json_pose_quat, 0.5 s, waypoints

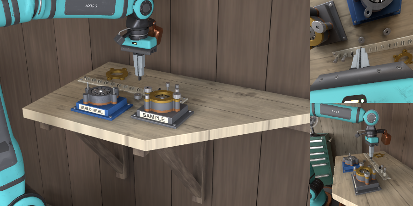R 502 -207 95, 1 0 -100, 10 100 0, 3. Camera -925 -918 712, 83 38 -42, 41 -91 -2
{"arm": {"position": [0.502, -0.207, 0.095], "rotation": [0.004, 0.050, 0.999, -0.001], "gripper": 0.003}}

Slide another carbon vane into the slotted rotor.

{"arm": {"position": [0.406, -0.135, 0.105], "rotation": [-0.001, 0.054, 0.999, -0.002], "gripper": 0.000}}
